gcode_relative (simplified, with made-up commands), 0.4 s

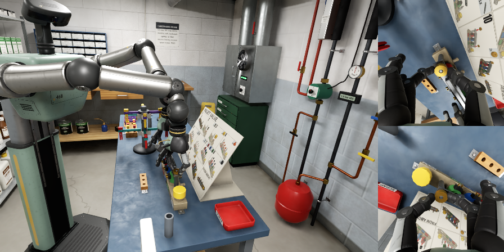R 688 -124 121, 1 -1 -100, -88 47 -1, 22, tips 0 -21 145, 23 83 143, 0 19 146, -23 78 145. L 590 57 122, 0 1 -100, 100 -9 0, 21, tips 0 20 144, 23 -77 145, 0 -19 146, -23 -82 144. Base. Camera 881 -814 564, -20 92 -35, 97 23 5

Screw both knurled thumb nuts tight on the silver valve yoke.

T1 G91 G1 X-0.3 Y0.0 Z0.1 A0.0 B0.2 C6.4 S24.1
T1 M100 (thumb) 0.0 -11.7 3.6
T1 M100 (middle) 0.0 16.5 6.0
T1 M100 (ring) 0.0 1.6 -0.3
T2 G91 G1 X-0.6 Y0.2 Z0.3 A0.0 B0.1 C6.5 S23.6
T2 M100 (thumb) 0.0 8.1 2.5
T2 M100 (middle) 0.0 -12.6 4.0
